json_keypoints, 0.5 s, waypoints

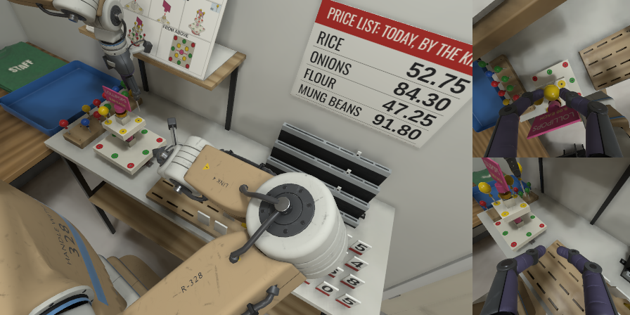R 412 2 1071, 45 62 -64, 81 -59 0, 17, tips 0 -17 146, 0 17 146. L 452 214 1115, 15 6 -99, -25 -96 -9, 21, tips 0 19 145, 0 -18 146. Base. Camera 118 -365 1617, 55 32 -77, 62 -78 12
{"right": {"points": [358.0, -72.2, 1147.5, 397.4, 13.2, 1070.6, 427.2, -8.7, 1070.5], "thumb": [0.0, -17.0, 145.7], "index": [0.0, 16.6, 146.4]}, "left": {"points": [433.8, 207.6, 1233.5, 446.8, 194.5, 1113.1, 457.3, 234.2, 1117.0], "thumb": [0.0, 19.4, 145.4], "index": [0.0, -18.3, 146.1]}, "base": [0.0, 0.0, 0.000]}

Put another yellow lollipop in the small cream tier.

{"right": {"points": [357.9, -71.8, 1147.6, 397.1, 13.6, 1070.7, 427.2, -8.4, 1070.6], "thumb": [0.0, -17.2, 145.3], "index": [0.0, 16.8, 146.5]}, "left": {"points": [424.0, 186.4, 1222.6, 435.7, 184.4, 1102.4, 441.8, 210.0, 1105.5], "thumb": [0.0, 11.2, 142.6], "index": [0.0, -6.9, 142.0]}, "base": [0.0, -0.1, -0.001]}
